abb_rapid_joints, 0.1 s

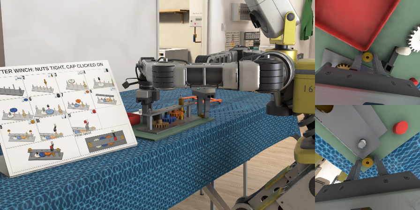R joints 92 45 -93 124 -89 88 -149, 352 -141 23, 0 0 -100, 74 -68 0, 41. L joints 88 14 -88 71 88 -91 60, 517 42 24, 1 0 -100, 4 -100 0, 29. Torso joints 241. Base. Camera -129 1415 367, 40 -90 -19, -92 -40 0
T_ROB_R: MoveAbsJ [92.2,45.3,-93.0,123.5,-89.3,87.7,-149.3], vmax, fine, tool0;
T_ROB_R: g_MoveTo 40.8;
T_ROB_L: MoveAbsJ [88.4,13.7,-87.7,71.1,87.6,-91.1,59.6], vmax, fine, tool0;
T_ROB_L: g_MoveTo 28.8;
Set_torso [240.7];
Set_base [0.0,0.0,0.0];

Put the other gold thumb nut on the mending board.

T_ROB_L: MoveAbsJ [88.3,13.9,-87.7,71.4,87.5,-91.1,59.7], vmax, fine, tool0;
T_ROB_L: g_MoveTo 40.8;
